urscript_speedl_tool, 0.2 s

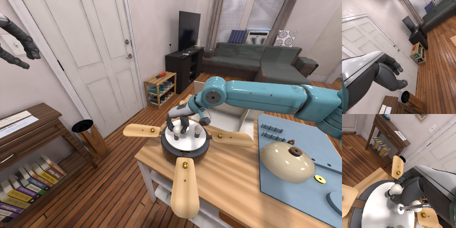R 26 353 332, 0 100 0, -90 0 44, 28, tips 15 25 124, 21 68 126, 4 67 125. L -388 78 334, -1 94 34, 5 34 -94, 26, tips 15 -26 124, 21 -68 125, 5 -68 125. Base. Head 0 39. Camera 544, 0 63 78, 100 0 0

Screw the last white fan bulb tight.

speedl(in_tool([0.002, -0.001, 0.002, 0.00, 0.00, 1.63]), a=5) # right
rq_move(223) # right
set_thumb([-0.004, 0.005, -0.004]) # right
set_index([-0.001, -0.011, -0.002]) # right
set_middle([0.000, 0.000, 0.000]) # right
speedl(in_tool([0.000, 0.000, 0.000, 0.00, 0.00, 0.00]), a=5) # left
rq_move(185) # left
set_thumb([0.000, 0.000, 0.000]) # left
set_index([0.000, 0.000, 0.000]) # left
set_middle([0.000, 0.000, 0.000]) # left
set_base([0.000, 0.000, 0.00])
set_head([0.00, 0.00])
